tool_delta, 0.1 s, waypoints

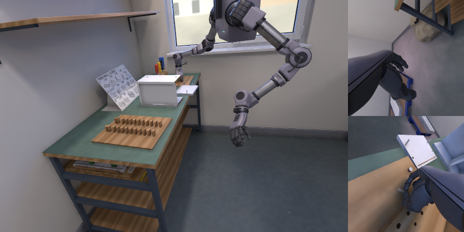R 3 599 1845, -9 97 23, 9 23 -97, 0, tips 15 40 108, 22 57 110, 5 44 66, -12 41 58, -27 38 53. L 286 601 792, 34 83 -45, 85 -6 53, 65, tips 15 -6 124, 24 -87 125, 5 -87 125, -14 -86 122, -36 -87 109. Base. Camera 1417, -5 47 88, 99 11 0

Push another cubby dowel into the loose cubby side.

R499494478500500501501t501507496i499492496m500500497r500501499l500501498 L500500500500500500499t500500500i500500500m500500500r500500500l499500499 B500500500
